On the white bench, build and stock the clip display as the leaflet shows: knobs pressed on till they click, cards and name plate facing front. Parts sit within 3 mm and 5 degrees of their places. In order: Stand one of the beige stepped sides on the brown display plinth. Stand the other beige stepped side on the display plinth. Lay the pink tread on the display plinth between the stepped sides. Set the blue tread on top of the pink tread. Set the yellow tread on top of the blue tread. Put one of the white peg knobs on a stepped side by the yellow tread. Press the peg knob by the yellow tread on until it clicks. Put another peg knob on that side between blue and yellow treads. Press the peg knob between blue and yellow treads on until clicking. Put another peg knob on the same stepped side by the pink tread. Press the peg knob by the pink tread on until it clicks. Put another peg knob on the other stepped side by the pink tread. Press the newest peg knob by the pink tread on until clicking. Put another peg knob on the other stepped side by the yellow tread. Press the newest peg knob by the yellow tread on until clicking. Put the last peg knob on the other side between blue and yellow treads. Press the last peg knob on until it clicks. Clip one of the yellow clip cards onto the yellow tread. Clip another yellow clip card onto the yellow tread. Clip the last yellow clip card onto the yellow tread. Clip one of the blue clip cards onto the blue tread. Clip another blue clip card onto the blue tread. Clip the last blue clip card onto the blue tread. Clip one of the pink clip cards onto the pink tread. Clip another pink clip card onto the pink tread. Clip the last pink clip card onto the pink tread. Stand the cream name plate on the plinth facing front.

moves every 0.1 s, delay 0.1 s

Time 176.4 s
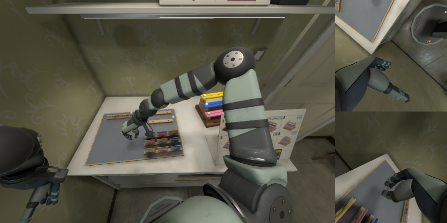C547 R458618318499600500401499489012t513525605i520549606m506551605r492536548e542531316 L422593250490555417527421445080t513510603i518411604m503410605r489410602e417508223 E474547

R500479499e499481501 L501479499e500480502
R501479499e499480501 L501479499e500480502
R501480499e499481501 L501480499e500480503
R501483499e498483502 L501484499e498481504
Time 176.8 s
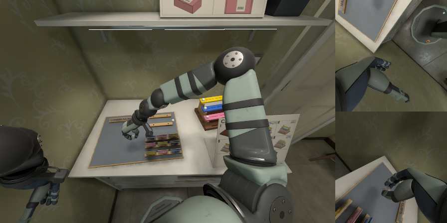C547 R458618318499600500401499489012t513525605i520549606m506551605r492536548e542531316 L422592250490555417527421445080t513510603i518411604m503410605r489410602e417508222 E474547

R501490499e497488503 L501491499e497487506
L500496499
hold
hold
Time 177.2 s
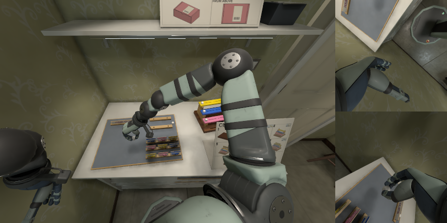C547 R458620318499600500401499489012t513525605i520549606m506551605r492536548e541533317 L422595250490555417527421445080t513510603i518411604m503410605r489410602e417510223 E474547

hold
hold
B499498501
B495492505
